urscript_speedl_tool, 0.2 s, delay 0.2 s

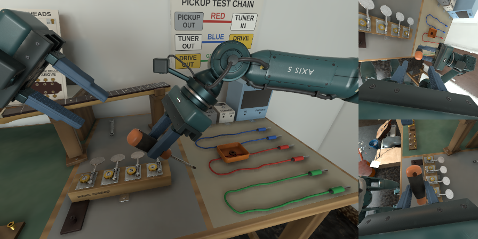R -54 203 252, -65 74 -15, -31 -8 95, 32. L -145 105 224, 65 75 15, 73 -67 16, 52. Base. Camera 374, 0 49 87, 100 0 0

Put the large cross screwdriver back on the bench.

speedl(in_tool([-0.153, 0.046, -0.036, 0.22, -0.43, -1.05]), a=5) # right
rq_move(253) # right
speedl(in_tool([0.000, 0.000, -0.002, 0.00, 0.00, 0.00]), a=5) # left
rq_move(133) # left
set_base([0.000, 0.000, 0.00])
